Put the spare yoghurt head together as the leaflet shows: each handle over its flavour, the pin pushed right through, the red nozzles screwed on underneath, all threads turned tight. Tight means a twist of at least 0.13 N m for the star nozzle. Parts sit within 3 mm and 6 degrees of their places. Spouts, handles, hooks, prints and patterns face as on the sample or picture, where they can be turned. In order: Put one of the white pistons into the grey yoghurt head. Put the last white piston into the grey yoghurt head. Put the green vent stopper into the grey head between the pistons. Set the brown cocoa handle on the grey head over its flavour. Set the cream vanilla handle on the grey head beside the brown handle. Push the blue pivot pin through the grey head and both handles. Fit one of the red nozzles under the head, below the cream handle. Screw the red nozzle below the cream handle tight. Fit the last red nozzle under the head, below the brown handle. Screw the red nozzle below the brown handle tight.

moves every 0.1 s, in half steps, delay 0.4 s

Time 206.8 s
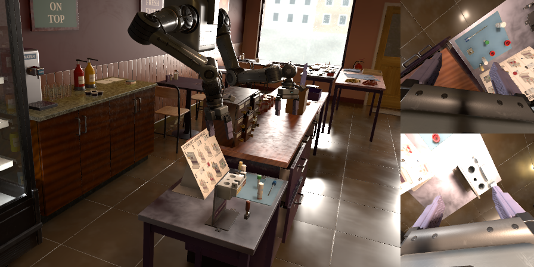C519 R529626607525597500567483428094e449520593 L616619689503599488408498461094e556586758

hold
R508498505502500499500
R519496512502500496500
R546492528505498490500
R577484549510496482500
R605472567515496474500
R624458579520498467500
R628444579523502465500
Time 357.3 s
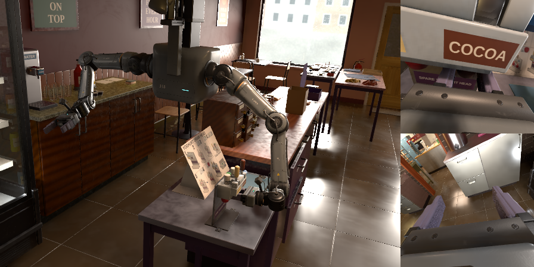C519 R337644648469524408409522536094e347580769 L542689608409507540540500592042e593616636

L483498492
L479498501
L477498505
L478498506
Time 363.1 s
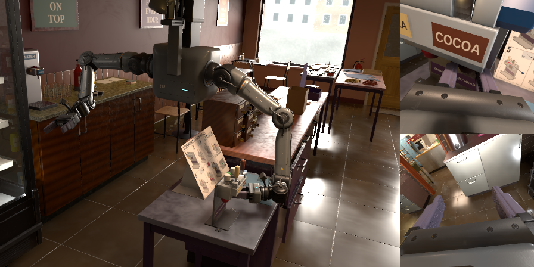C519 R338644648469524408409522536094e347580769 L543688606400507505505500600036e602612646

hold
L500500500500498500500
L504500500
L509500499
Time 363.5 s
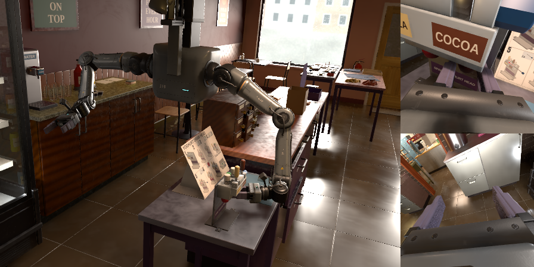C519 R338644648469524408409522536094e347580769 L544688606400507504504500600042e602612646

L516500500
L525500499
L535498500
L539496499500500500528
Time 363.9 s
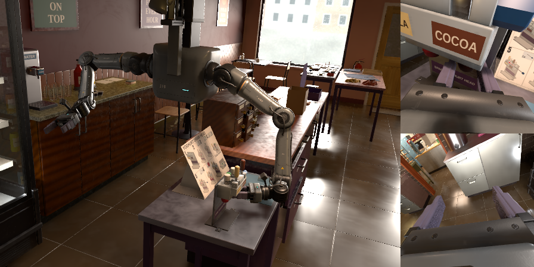C519 R338644648469524408409522536094e347580769 L545688606400507503503500600042e602613647

L546494498
L551492499
L551490499
L544490499
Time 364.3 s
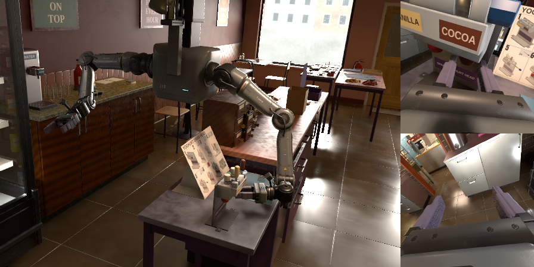C519 R338644648469524408409522536094e347580769 L552688605400507503503500600042e602615651

L529492498
L514496501
L507500500
hold
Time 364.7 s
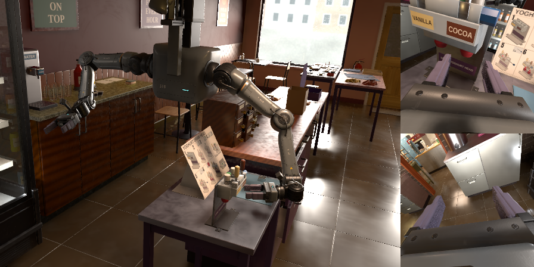C519 R338644648469524408409522536094e347579769 L563686605400507503503500600070e603617655

hold
hold
hold
hold
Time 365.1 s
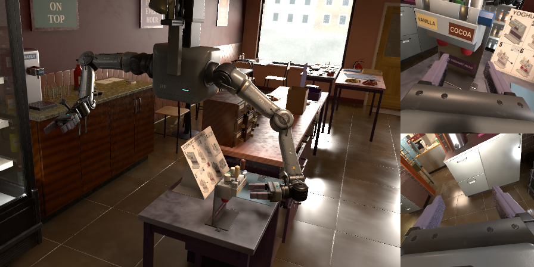C519 R338644648469524408409522536094e347580769 L565686605400507503503500600070e602618656

hold
hold
hold
hold
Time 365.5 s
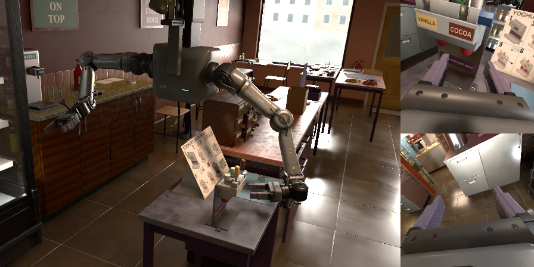C519 R338644648469524408409522536094e347580769 L565686605400507503503500600070e602618656

hold
hold
hold
hold
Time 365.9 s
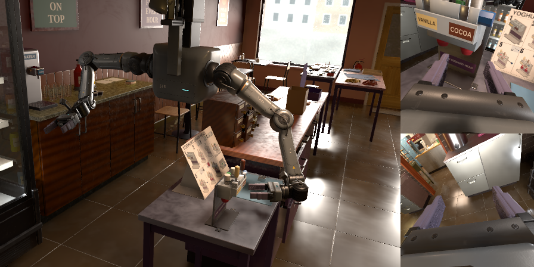C519 R338644648469524408409522536094e347580769 L565686605400507503503500600070e602618656

done
